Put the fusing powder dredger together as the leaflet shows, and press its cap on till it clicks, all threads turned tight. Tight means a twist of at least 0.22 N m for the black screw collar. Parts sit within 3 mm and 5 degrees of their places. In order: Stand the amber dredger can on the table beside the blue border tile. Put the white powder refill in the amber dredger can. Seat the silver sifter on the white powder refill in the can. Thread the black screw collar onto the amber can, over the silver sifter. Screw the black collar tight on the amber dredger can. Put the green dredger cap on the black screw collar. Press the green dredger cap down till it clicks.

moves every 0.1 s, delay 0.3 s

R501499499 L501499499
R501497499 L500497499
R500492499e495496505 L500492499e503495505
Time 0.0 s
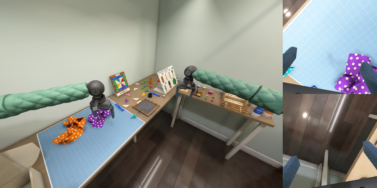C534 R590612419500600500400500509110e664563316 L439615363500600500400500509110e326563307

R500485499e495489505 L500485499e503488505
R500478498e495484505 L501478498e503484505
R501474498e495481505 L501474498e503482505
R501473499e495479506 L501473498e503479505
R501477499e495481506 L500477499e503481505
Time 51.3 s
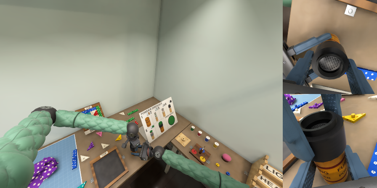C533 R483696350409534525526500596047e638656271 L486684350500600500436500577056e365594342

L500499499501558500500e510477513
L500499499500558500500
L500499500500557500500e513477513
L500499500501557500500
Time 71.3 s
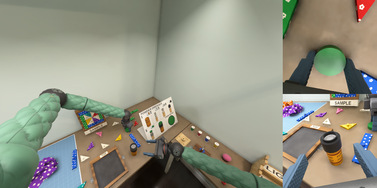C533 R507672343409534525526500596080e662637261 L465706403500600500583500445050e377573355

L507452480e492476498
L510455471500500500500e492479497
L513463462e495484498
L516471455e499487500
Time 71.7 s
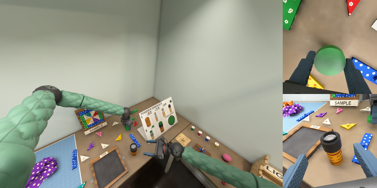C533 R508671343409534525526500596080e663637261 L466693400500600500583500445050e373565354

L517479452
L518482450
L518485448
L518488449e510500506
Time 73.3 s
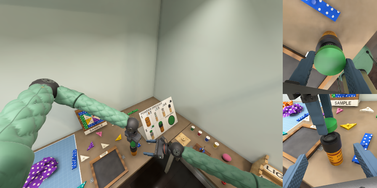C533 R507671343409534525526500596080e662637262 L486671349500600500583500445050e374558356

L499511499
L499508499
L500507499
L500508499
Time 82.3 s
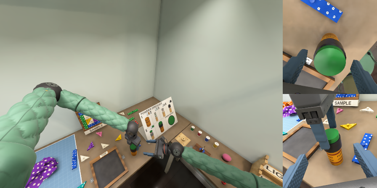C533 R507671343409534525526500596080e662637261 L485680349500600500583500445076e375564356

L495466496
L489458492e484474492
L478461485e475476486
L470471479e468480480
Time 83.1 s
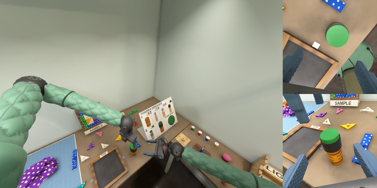C533 R507671343409534525526500596080e662637261 L479663345500600500583500445089e364551349

hold
hold
L500499498
hold
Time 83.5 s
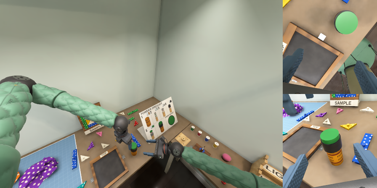C533 R508671343409534525526500596080e663637262 L472659341500600500583500445089e358550345

L499499497
hold
hold
hold
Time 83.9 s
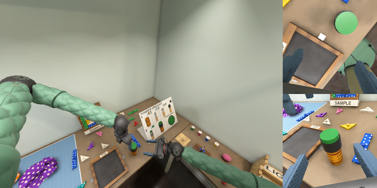C533 R507671343409534525526500596080e662637262 L472659341500600500583500445089e358550345

hold
hold
hold
hold
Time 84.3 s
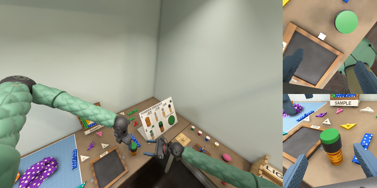C533 R508671343409534525526500596080e663637262 L472659340500600500583500445089e358550345

hold
hold
hold
hold
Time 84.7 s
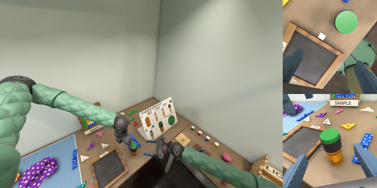C533 R507671343409534525526500596080e663637262 L472659340500600500583500445089e358550345

done
